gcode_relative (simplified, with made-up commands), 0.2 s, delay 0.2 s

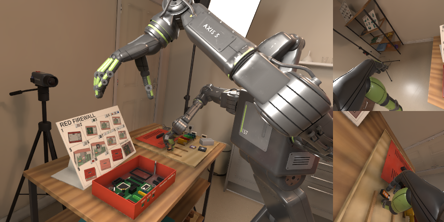R 245 -534 23, -29 -19 -94, 53 -85 0, 13, tips 15 27 124, 15 66 126, 6 44 75, -10 40 66, -22 39 59. L 578 120 478, 0 0 -100, -100 0 0, 96, tips 15 12 123, 21 -106 124, 4 -106 125, -13 -107 122, -28 -104 102. Base. Camera 610 605 568, -26 -93 -25, -97 24 11

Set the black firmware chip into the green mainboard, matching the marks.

T1 G91 G1 X-0.3 Y0.4 Z0.0 A0.0 B0.0 C0.0 S8.3
T1 M100 (thumb) 0.1 5.5 -0.5
T1 M100 (index) -0.1 -5.5 -0.2
